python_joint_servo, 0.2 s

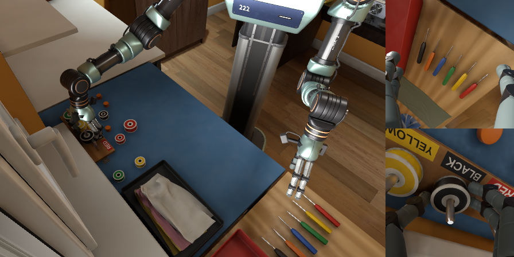R joints 29 30 53 29 -77 -114, 568 -501 34, 17 1 -99, -10 99 0, 49, tips 0 -34 145, 12 33 146, -12 33 147. L joints 10 0 113 0 -99 0, 534 235 165, 40 0 -92, -92 0 -40, 126, tips 0 75 145, 12 -74 147, -12 -74 147. Torso joints 734. Base. Camera 1006 56 837, -61 -19 -77, -36 93 5
right.servo_j([0.511, 0.520, 0.921, 0.515, -1.342, -1.991])
right.gripper.move(0.049)
right.move_thumb(0.000, -0.034, 0.145)
right.move_index(0.012, 0.033, 0.146)
right.move_middle(-0.012, 0.033, 0.147)
left.servo_j([0.178, -0.006, 1.972, -0.004, -1.732, -0.002])
left.gripper.move(0.126)
left.move_thumb(0.000, 0.075, 0.145)
left.move_index(0.012, -0.074, 0.147)
left.move_middle(-0.012, -0.074, 0.147)
torso.move(0.734)
base.move(0.000, 0.000, 0.000)

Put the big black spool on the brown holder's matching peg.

right.gripper.move(0.054)
right.move_thumb(0.000, -0.036, 0.145)
right.move_index(0.012, 0.036, 0.146)
right.move_middle(-0.012, 0.036, 0.147)
left.move_index(0.012, -0.073, 0.146)
